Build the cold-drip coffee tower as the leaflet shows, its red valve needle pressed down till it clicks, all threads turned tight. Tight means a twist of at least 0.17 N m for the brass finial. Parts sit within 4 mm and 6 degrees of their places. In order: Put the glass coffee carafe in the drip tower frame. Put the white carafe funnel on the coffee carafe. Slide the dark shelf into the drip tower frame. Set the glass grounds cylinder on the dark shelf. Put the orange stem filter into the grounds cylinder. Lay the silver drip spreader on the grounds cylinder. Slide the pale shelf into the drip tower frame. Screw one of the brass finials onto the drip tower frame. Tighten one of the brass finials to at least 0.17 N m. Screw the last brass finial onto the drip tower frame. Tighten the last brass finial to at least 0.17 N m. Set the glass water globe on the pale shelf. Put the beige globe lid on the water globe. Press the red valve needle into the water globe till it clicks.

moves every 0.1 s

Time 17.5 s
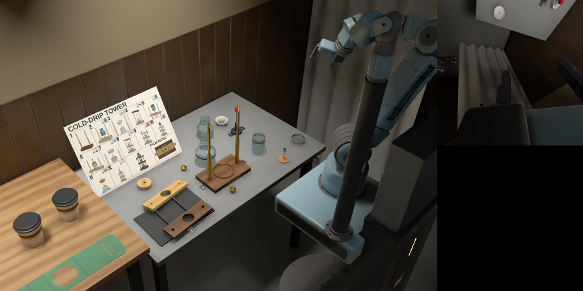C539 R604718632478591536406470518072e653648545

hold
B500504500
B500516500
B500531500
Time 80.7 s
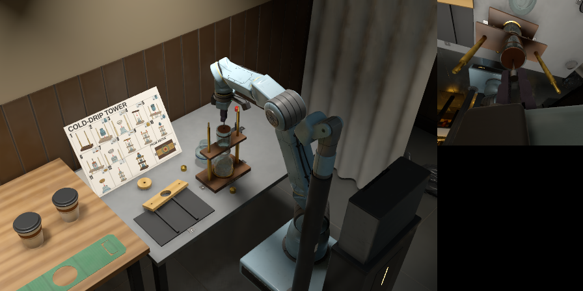C539 R504752594500600501531500595012e547693526

hold
R500501500
hold
hold
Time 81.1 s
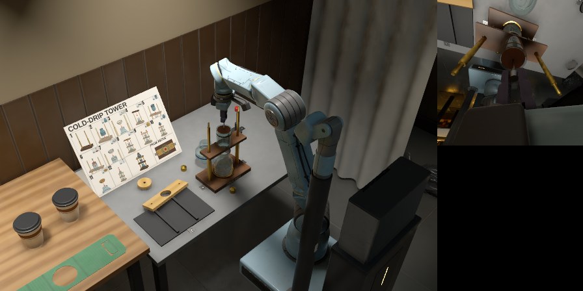C539 R504753594500600501531499595012e547693526

hold
R500507500
R500514500
R500519500
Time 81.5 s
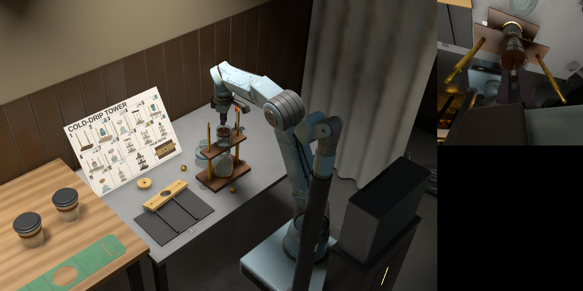C539 R504757594500600500531500595012e547693526

R500521500
R500522500
R500521500
R500516500
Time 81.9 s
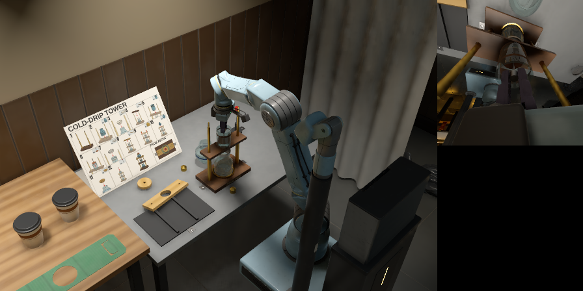C539 R504766594500600501531500595012e545694527

R500510500
R500505500
hold
hold
R500500500500500500510
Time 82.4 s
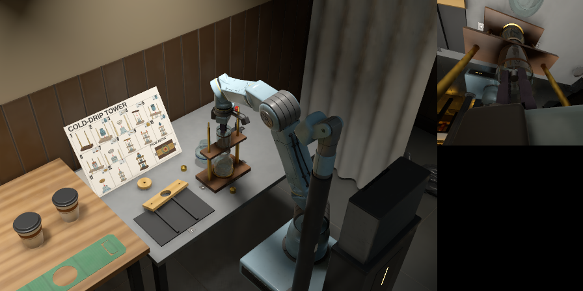C539 R504768594500600501531500595012e544694527

R500500500500500500506
hold
hold
R500499500
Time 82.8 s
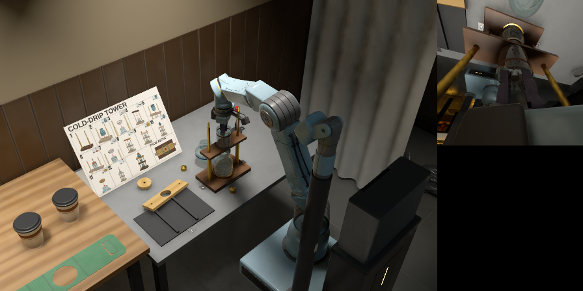C539 R504768594500600501531500595018e544694527

R500493499
R499487497
R499484498
R499484499
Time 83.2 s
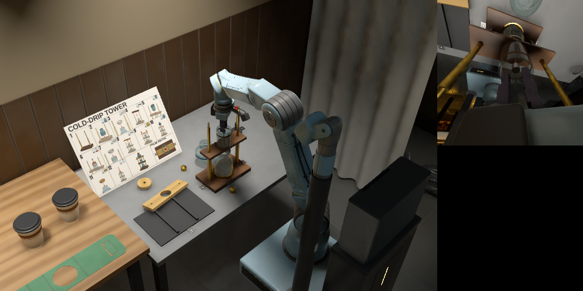C539 R504763593499600501531499595018e546694526

R500490500
hold
R500500500
hold
R501499501500500500540
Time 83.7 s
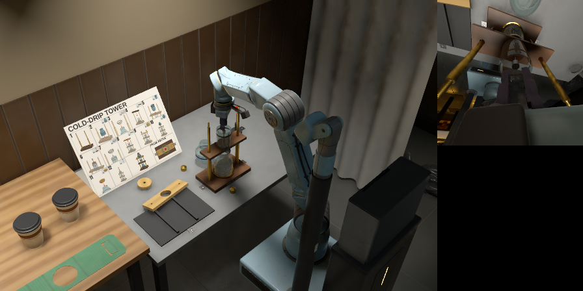C539 R504761593500600501531500595018e546693526

R502497507501501500540
R504494516502503501540
R509488530502506501540
R513484541503508502531e486507516
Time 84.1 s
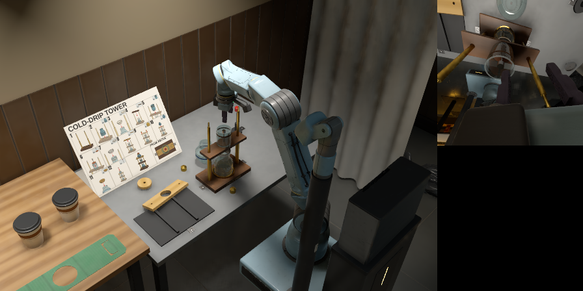C539 R506757603498600503537497593062e545694529

R517485546504510503500
R521489546504511503500
R529500543504512503500
R534512535504512503500
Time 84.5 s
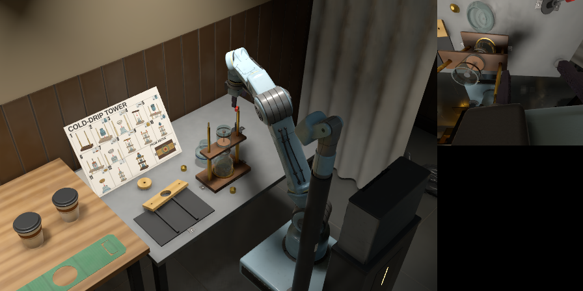C539 R517755622495599510553494585072e541698538

R538522526505511504500
R540530518504511504500e505500506
R540533513504510503500
R538534512504509503500
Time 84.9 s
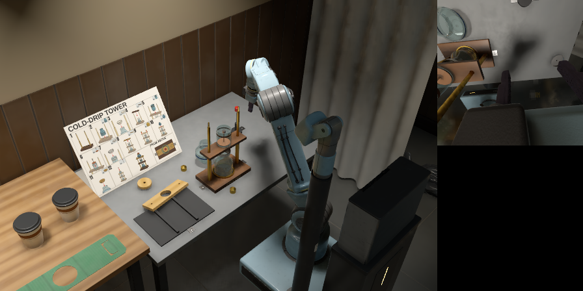C539 R534768630492598517566493575072e543698542

R540535511503510504500
R539535511503510504500
R540535512504510503500
R540534512503509503500
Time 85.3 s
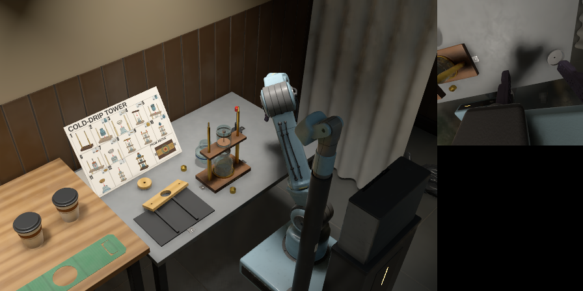C539 R552783635489597523576493564072e546700549

R538533512503509504500e506508525
R539534512503509504500e508510527
R539534511503509504500e513511528
R540534512503510505500e517512530
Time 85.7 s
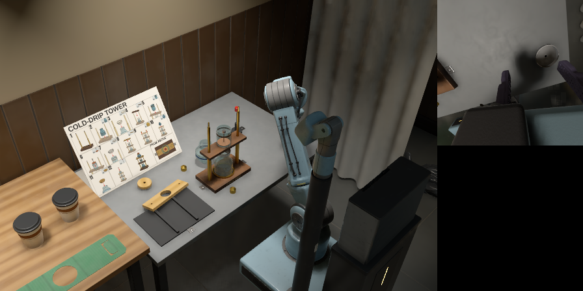C539 R569798640487595528585496553072e550704561

R538533511503509505500e518513531
R535532511503508504500
R523526509502506503500
R509518506
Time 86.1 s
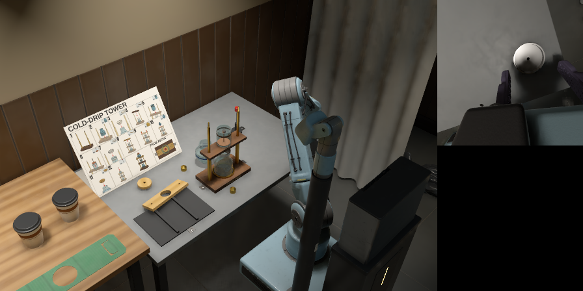C539 R580809644484593532590500544072e557710574

R502510503
R501503501
hold
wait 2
R499504502
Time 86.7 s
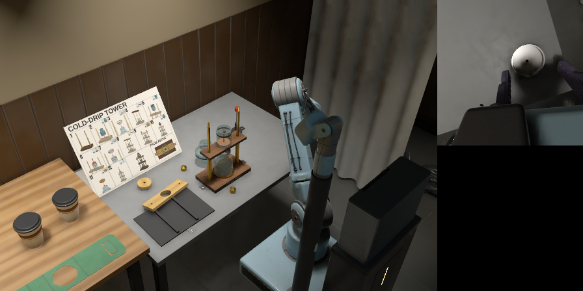C539 R581812645485593533590500544072e558711576

R498509503
R498513505
R499515505
R500513505
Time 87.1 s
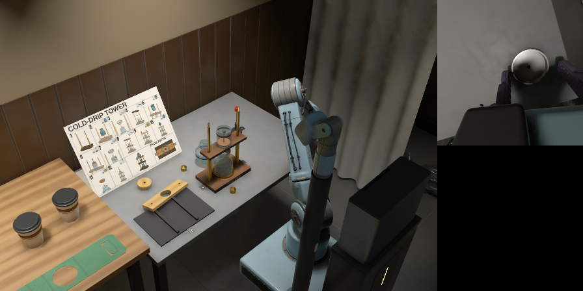C539 R580817647485593532590500544072e558714579

R501508504
hold
R500501501
hold
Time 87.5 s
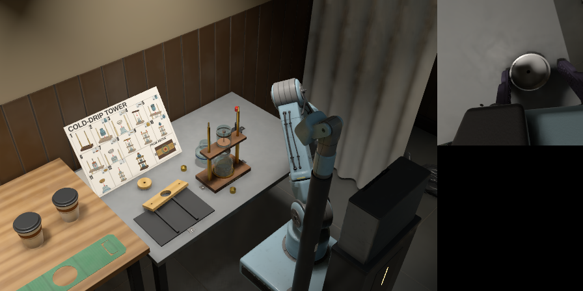C539 R580819648485593532590500544072e558716581

hold
R500500500500500500460
R500500500500500500460
R500500500500500500460
R500500500500500500460
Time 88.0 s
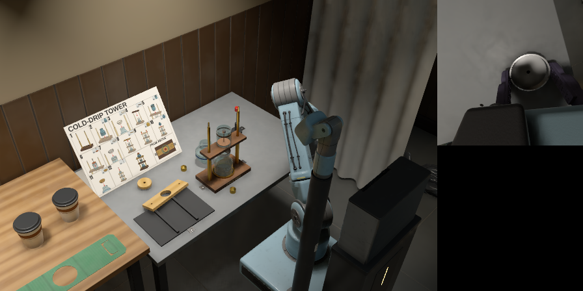C539 R580819648485593532590500544058e558716581

R500500500500500500490
R500500500500500500490
R500499500500500500490
R500492499
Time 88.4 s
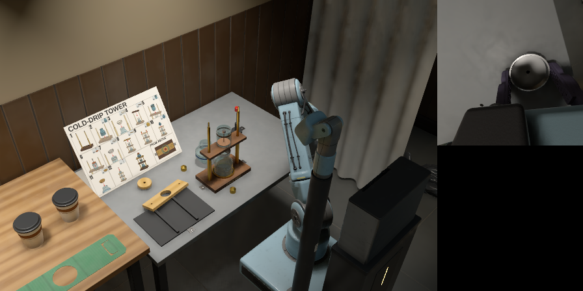C539 R581819648485593532590500544058e558716581

R498484496
R491476486500499500500
R484471475500498500500
R480468467500497500500
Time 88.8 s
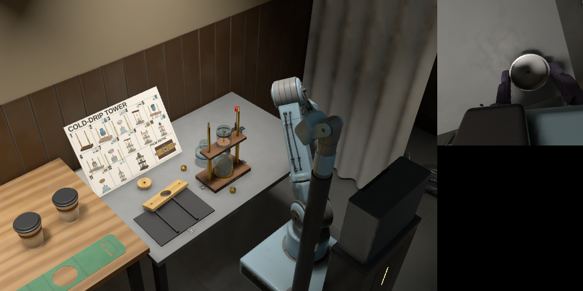C539 R577810642484593533589500545058e557708572

R478468464499497500500
R478469464499497500500e496476453
R478469465500497500500
R477468464500497500500
